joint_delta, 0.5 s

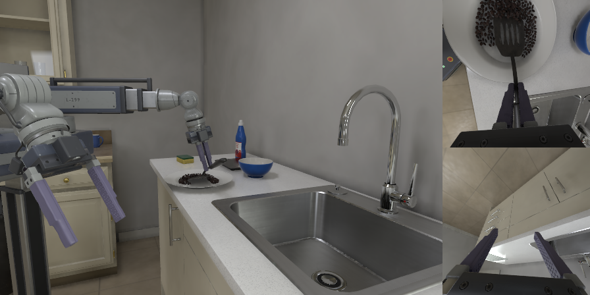R joints 0 4 15 0 -55 0, 606 -171 128, 57 0 -82, 0 100 0, 80. L joints 24 32 27 -4 -75 -62, 520 394 93, 21 16 -96, 60 76 26, 9. Torso joints 744. Camera 938 -457 308, -39 91 -15, 92 40 0

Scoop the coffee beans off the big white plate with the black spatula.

L406519519368428583491
